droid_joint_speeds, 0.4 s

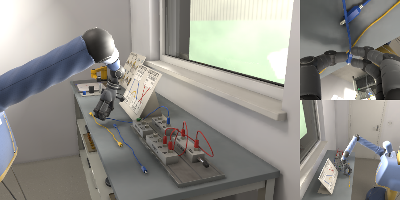R joints 116 5 -104 98 -69 43 -51, 593 197 40, -34 7 -94, -52 -84 13, 5, tips 0 -16 159, 15 11 160, -15 13 161. Torso joints 376. Base. Camera 573 -1284 538, 18 95 -27, 98 -19 -1

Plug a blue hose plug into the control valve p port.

[0.05, 0.01, 0.02, -0.01, -0.03, 0.06, -0.02, 1.00, 0.000, 0.003, -0.002, 0.000, -0.003, -0.003, 0.000, -0.002, -0.002, 0.000, 0.000, 0.000, 0.000]
